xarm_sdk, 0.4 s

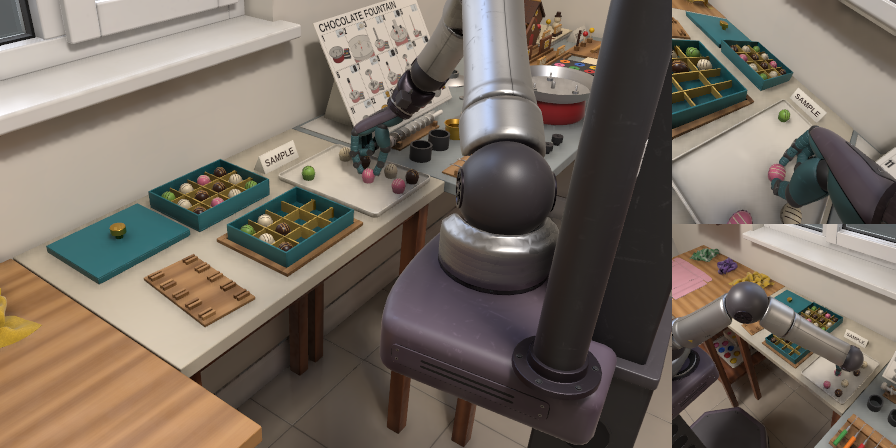R 452 -415 794, -8 15 -99, 98 20 -5, 9, tips 15 30 125, 15 64 126, 6 44 68, -10 40 61, -21 39 55. Camera -114 718 1430, 42 -74 -52, -86 -50 2
arm.set_servo_cartesian([452.5, -415.1, 793.7, -177.0, -9.2, 101.0])
arm.set_gripper_position(80)
arm.move_thumb(14.7, 29.6, 124.7)
arm.move_index(15.1, 63.9, 125.6)
arm.move_middle(6.0, 43.5, 68.3)
arm.move_ring(-9.9, 40.3, 60.8)
arm.move_little(-21.4, 39.4, 55.0)

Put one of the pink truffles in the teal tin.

arm.set_servo_cartesian([451.9, -410.3, 828.8, -176.9, -9.2, 101.4])
arm.set_gripper_position(0)
arm.move_thumb(15.0, 35.7, 123.4)
arm.move_index(15.8, 58.2, 124.3)
arm.move_middle(6.0, 43.6, 65.9)
arm.move_ring(-9.9, 41.3, 59.1)
arm.move_little(-21.4, 40.5, 53.5)
